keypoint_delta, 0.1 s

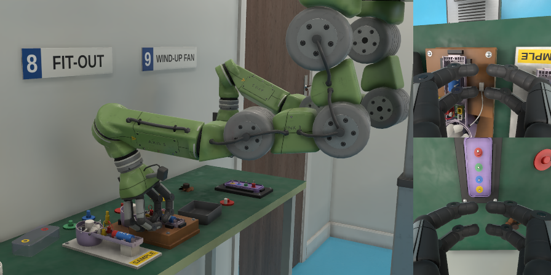R 71 353 1539, 0 100 0, -51 0 -86, 9, tips 18 -12 130, 18 13 130, -18 12 130, -18 -12 131. L -104 416 1097, 38 92 3, -51 24 -83, 9, tips 18 13 131, 18 -12 130, -18 -13 131, -18 11 129. Base. Camera 1255, 0 19 98, 100 -2 0

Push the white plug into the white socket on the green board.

R500500500502500504498500496t500500500i500500500m500500500r500500499 L500501500506498508497503493t500495500i500505500m500505500r500496501 B500500500
